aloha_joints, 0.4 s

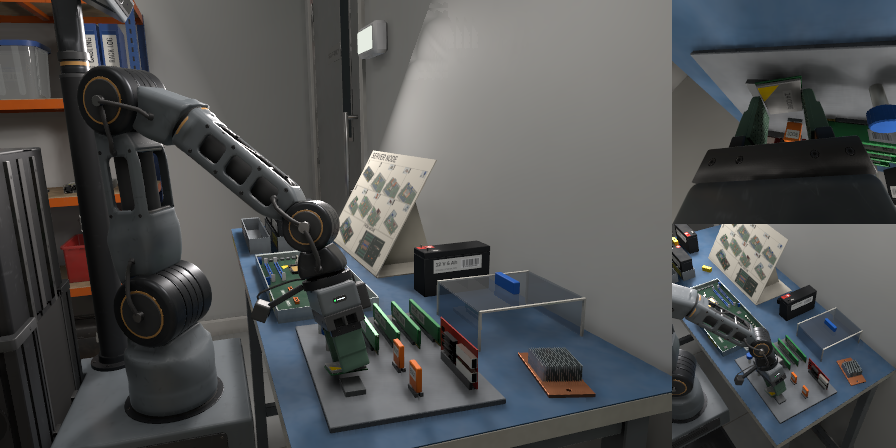R joints 31 -12 140 -11 36 -24, 314 -180 41, 19 -25 -95, 1 97 -25, 44. Torso joints 402. Base. Camera 152 -783 362, 24 95 -21, 97 -25 -3
[0.549, -0.212, 2.450, -0.197, 0.620, -0.420, 0.47, 0.402, 0.000, 0.000, 0.000]

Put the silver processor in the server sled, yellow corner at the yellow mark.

[0.341, -0.354, 2.381, -0.242, 0.907, -0.067, 0.41, 0.402, 0.000, 0.000, 0.000]
